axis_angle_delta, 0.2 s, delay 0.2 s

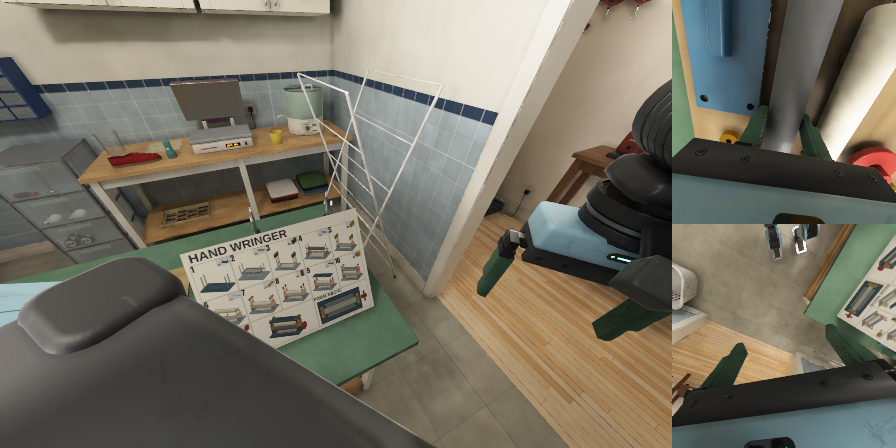R 346 -116 1193, 0 0 -100, 0 100 0, 110. L -28 849 854, -1 0 -100, -65 -76 1, 44. Base. Head 27 40. Camera 106 38 1440, 68 35 -64, 45 -89 0

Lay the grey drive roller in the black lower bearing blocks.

right position: 0.0 0.0 0.0
left position: 0.0 0.1 3.3; rotation: 0.86 -0.50 0.07 0.5; gripper: 3.2
base: 0.0 0.0 0.0
